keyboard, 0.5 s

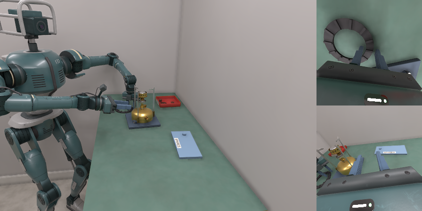R -138 388 923, 89 21 40, 41 0 -91, 40. L -167 575 1306, 0 100 0, 97 0 -26, 35. Base. Camera 590, 1 38 92, 100 -4 0

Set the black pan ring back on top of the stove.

L> f1 w1 x35
